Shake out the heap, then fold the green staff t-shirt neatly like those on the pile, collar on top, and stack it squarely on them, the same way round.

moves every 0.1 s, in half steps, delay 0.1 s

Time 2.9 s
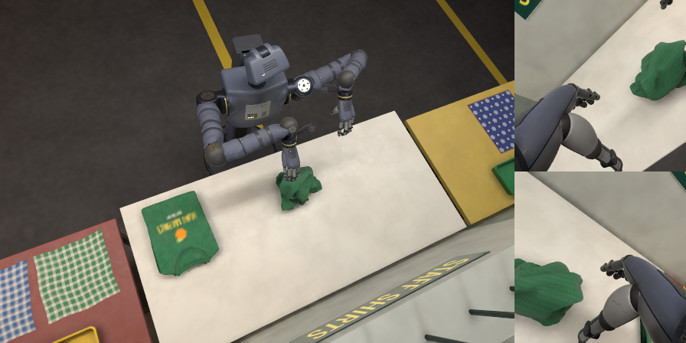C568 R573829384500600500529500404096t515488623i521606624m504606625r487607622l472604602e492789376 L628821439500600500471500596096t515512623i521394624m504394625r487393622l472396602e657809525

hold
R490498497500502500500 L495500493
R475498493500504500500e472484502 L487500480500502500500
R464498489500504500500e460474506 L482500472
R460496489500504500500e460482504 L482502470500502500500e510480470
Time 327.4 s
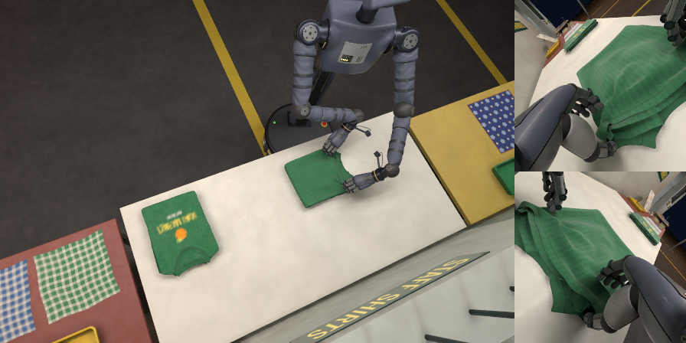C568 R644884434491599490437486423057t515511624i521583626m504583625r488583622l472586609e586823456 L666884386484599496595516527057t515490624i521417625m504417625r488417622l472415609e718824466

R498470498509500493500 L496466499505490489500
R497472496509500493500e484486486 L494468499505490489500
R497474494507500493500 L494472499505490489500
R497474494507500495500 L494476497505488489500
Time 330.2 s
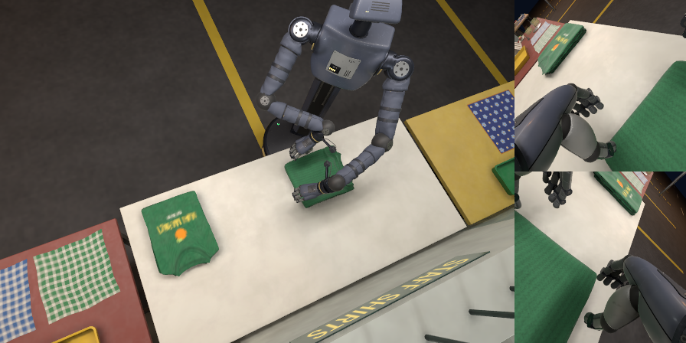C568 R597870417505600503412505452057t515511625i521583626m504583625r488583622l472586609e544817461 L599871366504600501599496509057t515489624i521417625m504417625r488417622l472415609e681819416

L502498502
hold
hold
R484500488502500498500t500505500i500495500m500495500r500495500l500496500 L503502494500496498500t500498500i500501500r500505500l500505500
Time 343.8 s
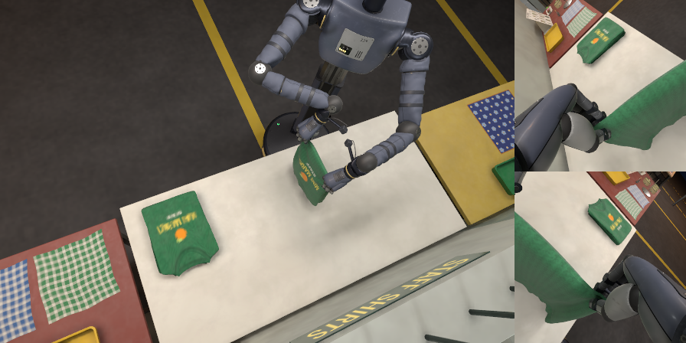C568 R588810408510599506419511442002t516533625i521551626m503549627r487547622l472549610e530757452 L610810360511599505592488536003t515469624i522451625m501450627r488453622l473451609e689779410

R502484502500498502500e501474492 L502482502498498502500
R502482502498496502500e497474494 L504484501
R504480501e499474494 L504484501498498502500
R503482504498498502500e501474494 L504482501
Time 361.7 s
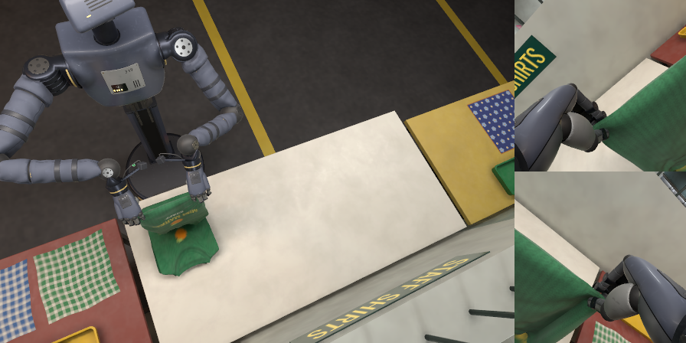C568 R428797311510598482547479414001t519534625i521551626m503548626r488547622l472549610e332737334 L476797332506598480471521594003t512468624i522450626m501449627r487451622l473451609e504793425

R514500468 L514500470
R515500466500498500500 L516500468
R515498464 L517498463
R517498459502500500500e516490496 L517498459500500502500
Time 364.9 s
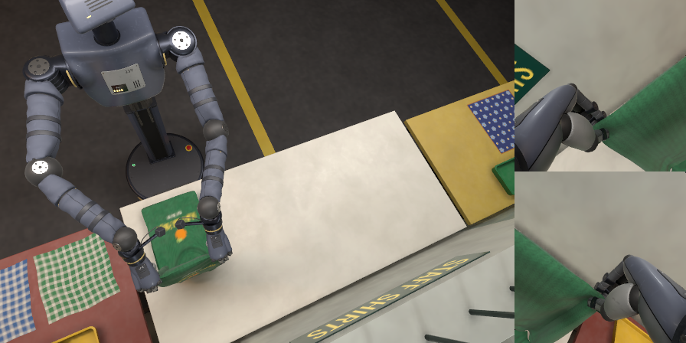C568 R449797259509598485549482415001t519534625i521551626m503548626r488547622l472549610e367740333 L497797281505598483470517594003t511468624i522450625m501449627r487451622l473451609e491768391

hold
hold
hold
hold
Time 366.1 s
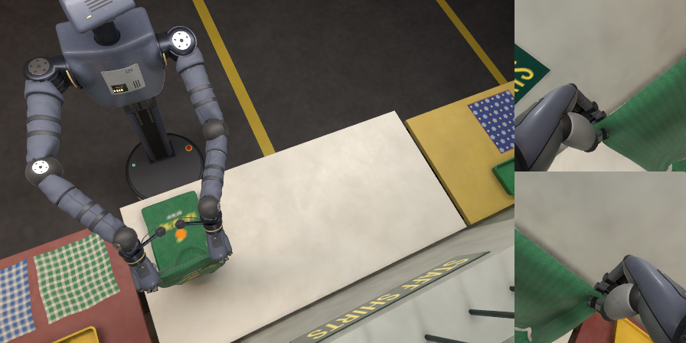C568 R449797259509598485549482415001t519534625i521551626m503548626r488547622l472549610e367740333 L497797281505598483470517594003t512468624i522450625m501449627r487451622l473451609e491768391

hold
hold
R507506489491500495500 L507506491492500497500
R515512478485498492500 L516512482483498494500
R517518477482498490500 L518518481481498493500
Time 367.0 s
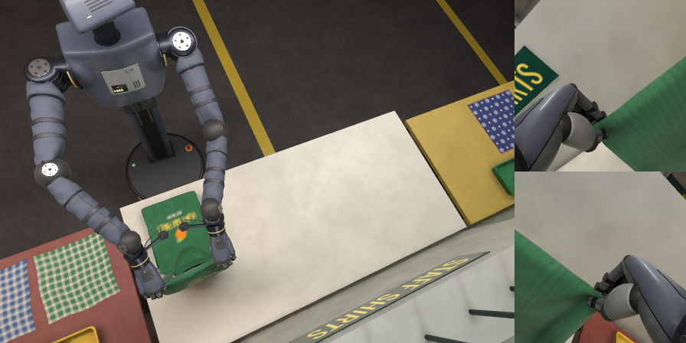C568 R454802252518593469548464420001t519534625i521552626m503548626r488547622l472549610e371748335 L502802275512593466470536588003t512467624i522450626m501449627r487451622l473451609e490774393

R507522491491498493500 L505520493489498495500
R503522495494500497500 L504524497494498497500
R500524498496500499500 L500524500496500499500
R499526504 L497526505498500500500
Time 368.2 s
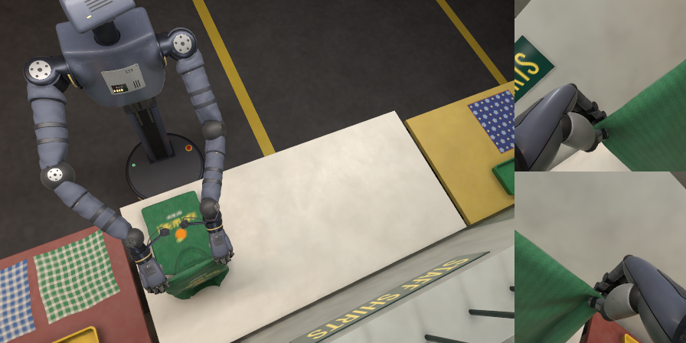C568 R451819259522591465548458423001t519534625i521552626m503548626r488547622l472549610e365759336 L499819281514591461470542586003t512467624i522450626m501449627r487451622l473451609e490785402

R484518531 L484518531
R484516531 L484518531
R484520531 L484520531
R484520531 L486520530
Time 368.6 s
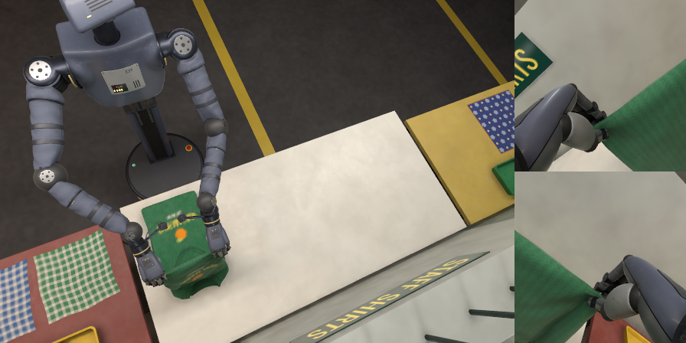C568 R448823265521591465548459422001t519534625i521552626m503548626r488547622l472549610e359762336 L496824288514591462470541586003t512467624i522450626m501449627r487451622l473451609e490791408

R484520531 L486520530
R484518531 L486520532
R486518528 L486518530
R490512518 L490510518
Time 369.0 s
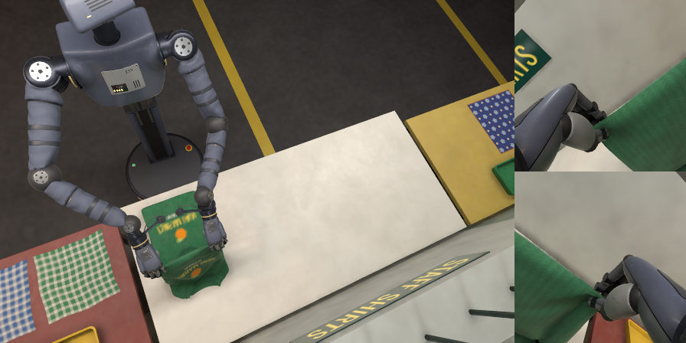C568 R445828272521591465548459422001t519534625i521552626m503548626r488547622l472549610e353766338 L492828295514591462470541586003t512467624i522450626m501449627r487451622l473451609e490796414

hold
L500500500
hold
hold
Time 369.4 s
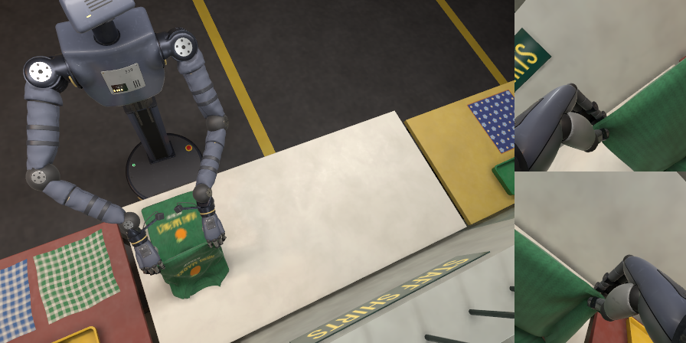C568 R444828273521591465548459422001t519534625i521552626m503548626r488547622l472549610e352767338 L492828295514591462470541586003t512467624i522450626m501449627r487451622l473451609e490797415

hold
hold
hold
L500500500
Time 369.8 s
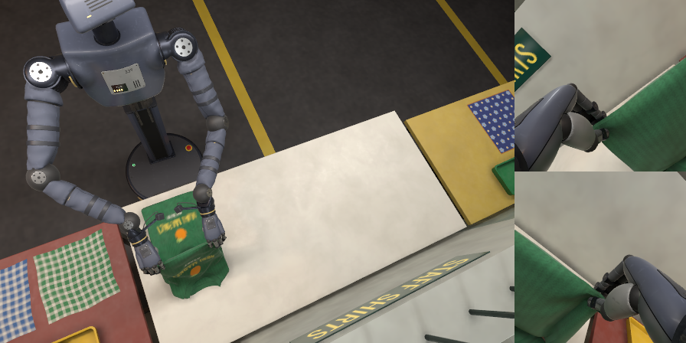C568 R444828273521591465548459422001t519534625i521552626m503548626r488547622l472549610e352767338 L492828296514591462470541586003t512467624i522450626m501449627r487451622l473451609e490797415

hold
hold
R494508515e494498499 L492508515500500502500
R488518528e484508502 L486518528
R485520534 L484522532
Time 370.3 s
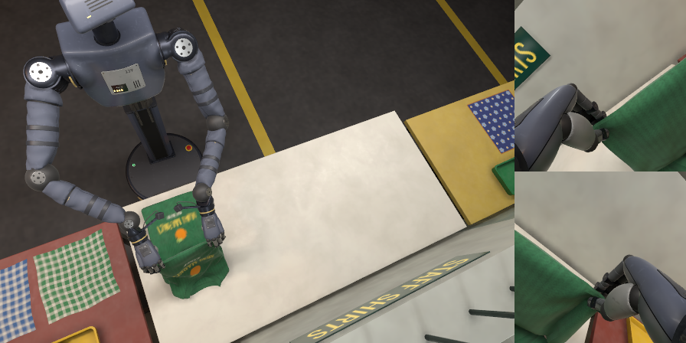C568 R443831276521591465548459422001t519534625i521552626m503548626r488547622l472549610e351767338 L491831298513592462469540586003t512467624i522450626m501449627r487451622l473451609e490799418

R485520534 L484520532
R484520532 L484520532e500514530
R484522531 L484522532e500514530
R484524531 L484522532e496516529
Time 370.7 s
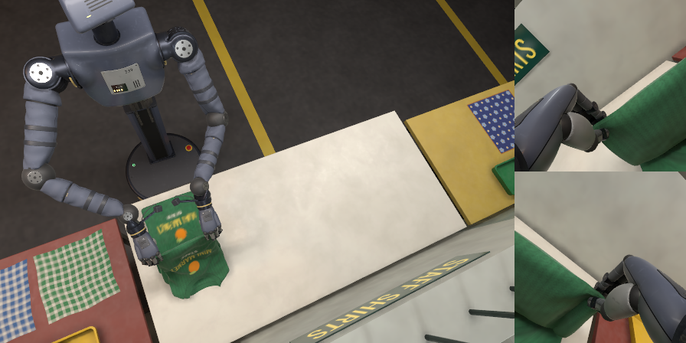C568 R440836284521591465548459422001t519534625i521552626m503548626r488547622l472549610e346771340 L487836306513591462469540586003t512467624i522450626m501449627r487451622l473451609e490803424

R484522532 L484522532e494516529
R484520532 L484520531e494516529
R484520532 L484520532e494516529
R484522532 L484522532e494514531
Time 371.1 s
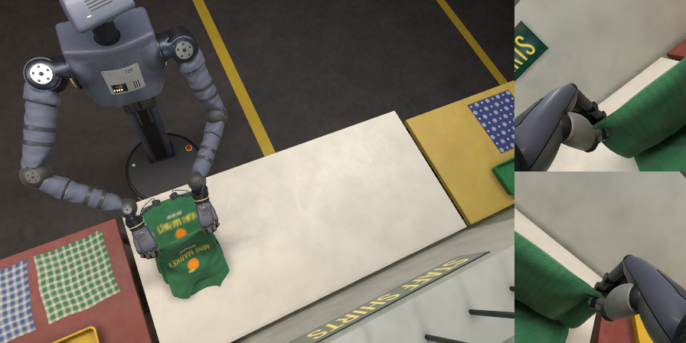C568 R437840290521591465548459422001t519534625i521552626m503548626r488547622l472549610e342774342 L484840313513591462469540586003t512467624i522450626m501449627r487451622l473451609e489806431

R484522532 L484522532
R484522531 L484522532498500500500
R484522531498500498500 L484520531
R484522532 L484520531
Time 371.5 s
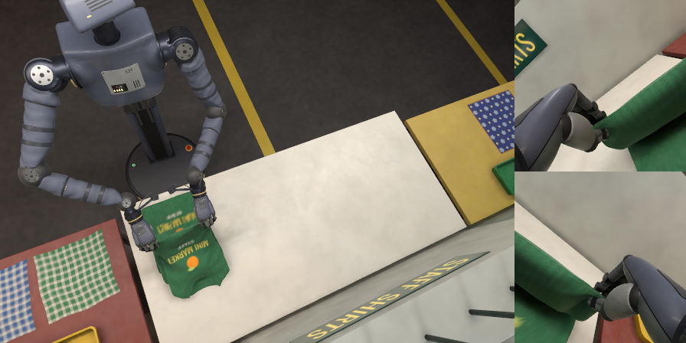C568 R433846298522591464548458423001t519534625i521552626m503548626r488547622l472549610e338778345 L480845320513591461469541586003t512467624i522450626m501449627r487451622l473451609e487809438

R484522532 L484520532498500498500
R484520531e487510510 L484522532
R484520531498500500500e487510510 L484522531
R484522531498500498500e488514512 L484520531
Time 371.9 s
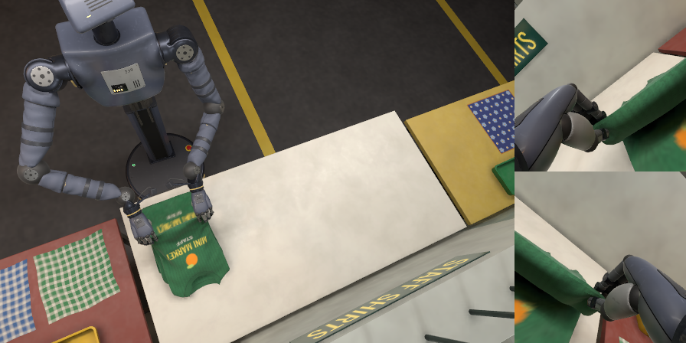C568 R429850305522590463547457423001t519534625i521552626m503548626r488547622l472549610e335781348 L476850327514591460470542585003t512467624i522450626m501449627r487451622l473451609e484812445

R486524532 L484522531498500500500
R486520530 L486522530
R486520528498500500500 L486520530498500498500
R486522528498500498500 L486520528e489506526
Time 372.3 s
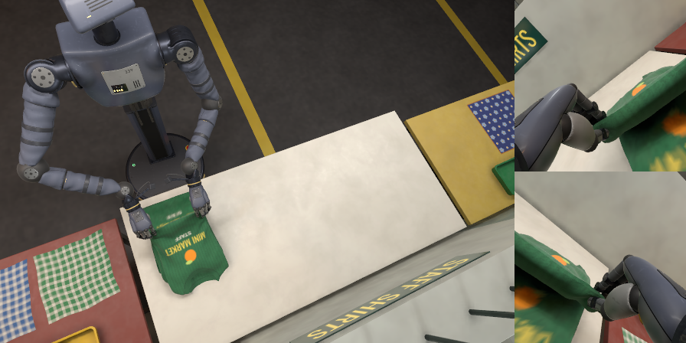C568 R427855311523590463547456424001t519534625i521552626m503548626r488547622l472549610e332785351 L473855334515590459470544585003t512467624i522450626m501449627r487451622l473451609e481814452

R486522528498500498500 L486522528498500500500e489504526
R486522528 L486522528498500500500e486504526
R486522526498500498500 L486522528498500498500e484506527
R486522526498500498500 L486522528498500498500e482506527
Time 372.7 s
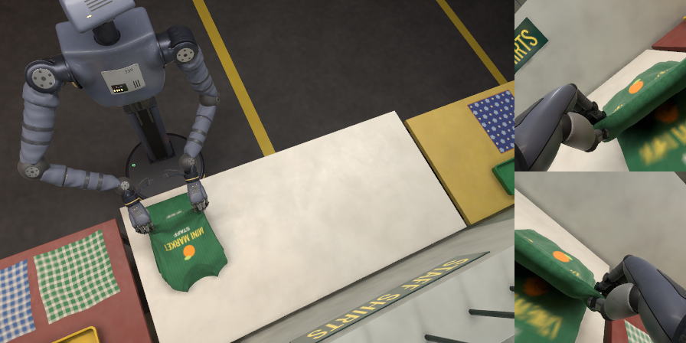C568 R424859316524589461547455424001t519534625i521552626m503548626r488547622l472549610e330788354 L471859339515589458470545584003t512467624i522450626m501449627r487451622l473451609e478815457

R486520526498500498500 L487522526496498501500e481504525
R487520526498500498500 L487520524e481504523
R487522526498500498500 L487520526498500498500
R489520526498500498500 L489520526
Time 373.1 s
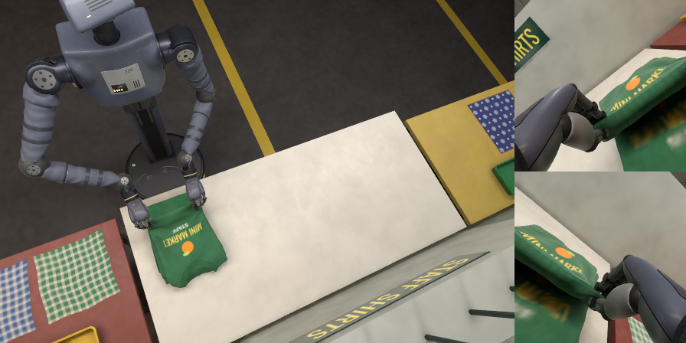C568 R421864322525588460546453425001t519534625i521552626m503548626r488547622l472549610e329791358 L468864345516588456470547583003t512467624i522450626m501449627r487451622l473451609e474816463

R487520524 L489520524498500498500
R487518524498500500500 L487520524
R487518524e499508508 L487518524498500500500
R489518522498500498500 L489518524
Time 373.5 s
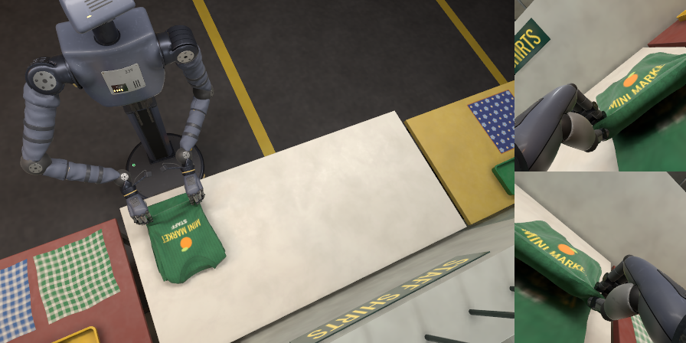C568 R419868327525588459546452425001t519534625i521552626m503548626r488547622l472549610e328794361 L465868350516588454470548582003t512467624i522450626m501449627r487451622l473451609e470816468

R491516519 L491516521
R494512513 L494510513
R499504504
hold
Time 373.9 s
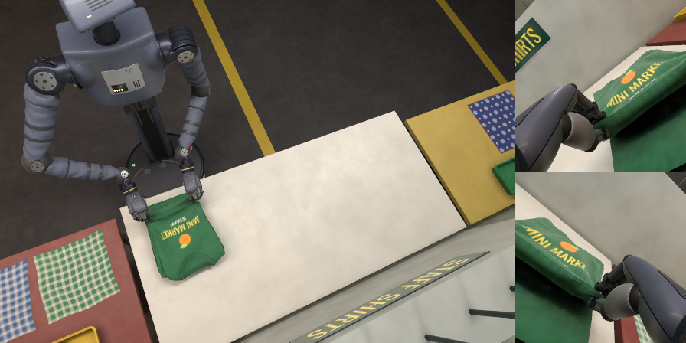C568 R417871330526587458546451426001t519534625i521552626m503548626r488547622l472549610e328795362 L464871353516588454470548582003t512467624i522450626m501449627r487451622l473451609e468816470

hold
hold
hold
hold
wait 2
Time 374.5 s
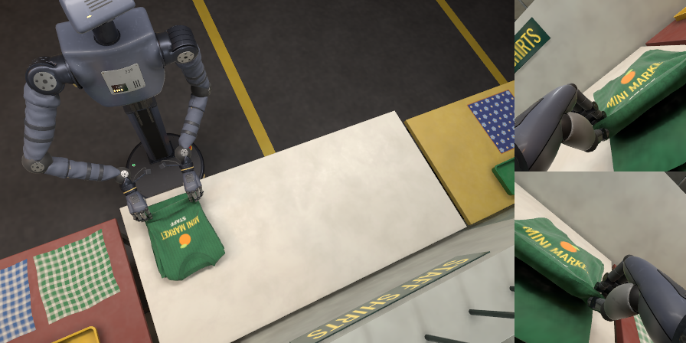C568 R417871330526587458546451426001t519534625i521552626m503548626r488547622l472549610e328795362 L464871353516588454470548582003t512467624i522450626m501449627r487451622l473451609e469816470

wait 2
R497502505 L499502504498500498500
R493504509 L497506506496502499500
R490506512500502498500 L493508509496502499500
R490508512498502498500 L493508509498502498500
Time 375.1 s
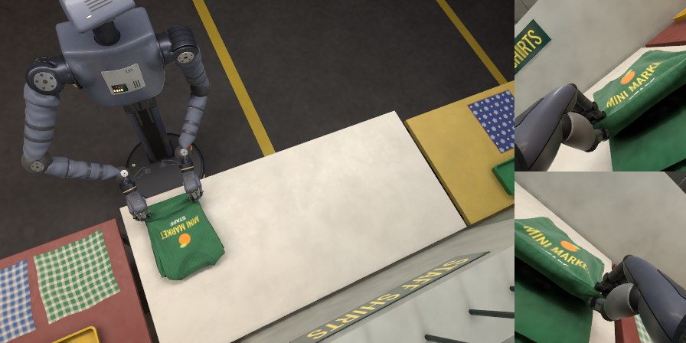C568 R416872331526587458545450426001t519534625i521552626m503548626r488547622l472549610e327796363 L464872354516586452472550582003t512467624i522450626m501449627r487451622l473451609e467816471

R490510514498502498500 L493508509498502498500
R492510513498502498500 L493510509496502499500
R492510513496502499500 L493512509496502499500
R492512515496502499500 L493512511496502499500
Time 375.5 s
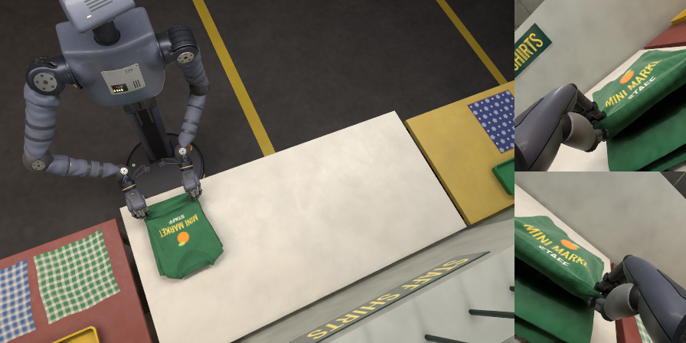C568 R414874334526585455543448426001t519534625i521552626m503548626r488547622l472549610e327797366 L462874356517585450474553581003t512467624i522450626m501449627r487451622l473451609e466816472

R492514515498502498500 L493512511
R492512515497502496500 L493512511496502501500
R492512513495502497500 L493512511496502499500
R493512511 L495512511496500499500
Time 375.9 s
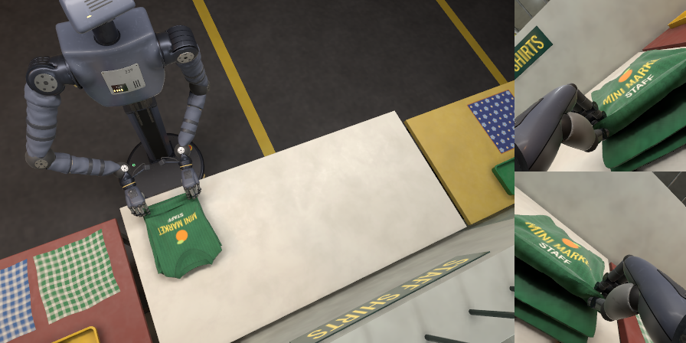C568 R413876337527584453541445427001t519534625i521552626m503548626r488547622l472549610e327800369 L461877358517583447475555580003t512467624i522450626m501449627r487451622l473451609e467816473

R493512511498500498500 L495512509496500499500
R493512509498500498500e506504503 L495512509
R495510509496500499500 L497510508498500500500
R497508506 L499510508498500500500
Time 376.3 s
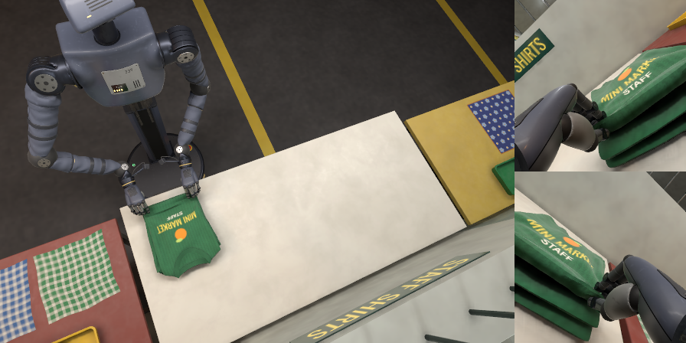C568 R412879339528582450540443429001t519534625i521552626m503548626r488547622l472549610e328801370 L460879360517582445475557578003t512467624i522450626m501448628r487451622l473451609e467816473

R497508506 L499508506
L498504502500500500500
hold
hold
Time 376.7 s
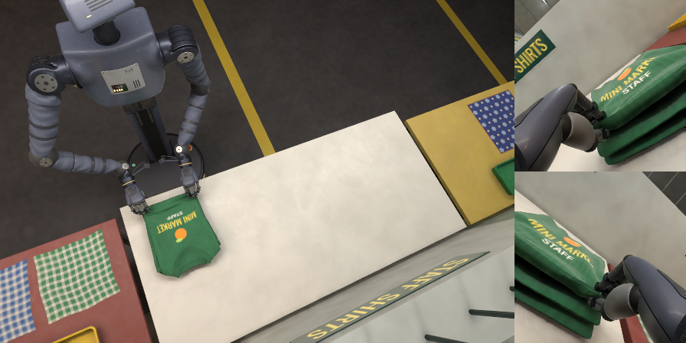C568 R412879339529582450540442429001t519534625i521552626m503548626r488547622l472549610e329801370 L460879360517581444476558578003t512467624i522450626m501448628r487451622l473451609e468816473

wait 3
Rt500536483 Lt507463484
R498502502t499530487i498483492m502494495r499504501l499504501 L501502504t506469488i497516493m504510494r500497500l498496501
R497500505t497507497i500504500m500513500r499518502l497518503 L499502504t504492497i499492501m501492499r499486501l496485503
Rt496482500i499527501m501531500r499535502l499532501 L499502504t503518501i501472501m501477499r499469501l498471502
R499498504t495473500i497528500m501532501r500534500l501532499 L499500504t502527500i499467500m501470498r500469500l500469500
Rt496468499i497530497m501523498r501521498 L500496502t501530499i498470497m502473497r501480498
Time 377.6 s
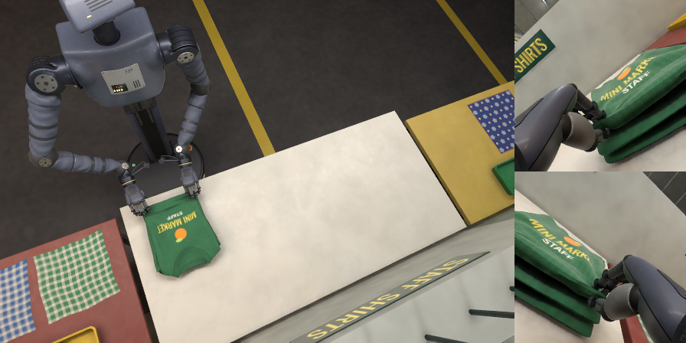C568 R411879340528582450540443429033t516525625i522573628m504574627r486577624l470577612e328801371 L460879361517581444476558578030t515474624i522429628m503428627r486425624l470425612e468816473

R498498502t498478499i499514497m501512498r501508498l502511498 L499500504502500500500t501526498i498484497m502485498r502491498l501489498
Rt499494499r501503499 L499502504t501522498i499495499m500495499r501495499l502494498
R500498502t500502500i500499500l501502499 Lt502520498
R500496502i500499501l501501499 L500498500t500504500
